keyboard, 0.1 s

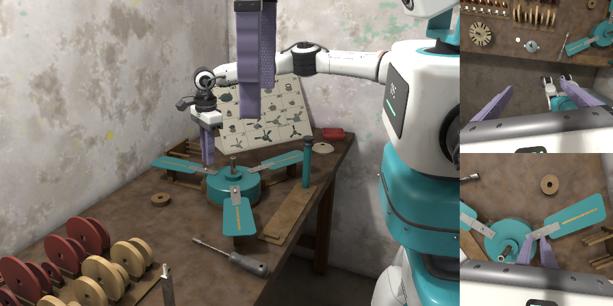R -85 509 1083, -1 100 0, -50 0 87, 20. L 35 134 489, 0 100 0, 22 0 98, 128. Base. Camera 626, -1 41 91, 100 3 0

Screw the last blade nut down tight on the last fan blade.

R> d12 r11 s2 q9
